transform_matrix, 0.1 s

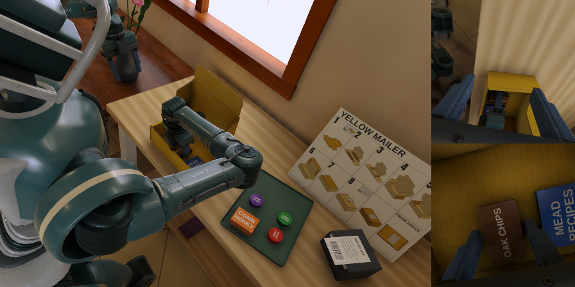R 430 27 28, 21 -1 -98, 1 -100 1, 54. L 374 275 214, 16 -26 -95, 99 0 17, 70. Base. Camera -24 -463 773, 56 42 -71, 73 -66 18
right matrix: 0.977 0.008 0.214 0.430 0.010 -1.000 -0.011 0.027 0.214 0.013 -0.977 0.028; gripper: 0.054
left matrix: 0.042 0.986 0.160 0.374 0.965 0.002 -0.263 0.275 -0.260 0.166 -0.951 0.214; gripper: 0.070
base: 0.000 0.000 0.000

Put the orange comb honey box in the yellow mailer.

right matrix: 0.977 0.007 0.213 0.425 0.010 -1.000 -0.012 0.025 0.213 0.014 -0.977 0.063
left matrix: 0.042 0.986 0.160 0.374 0.965 0.002 -0.263 0.275 -0.260 0.165 -0.951 0.214
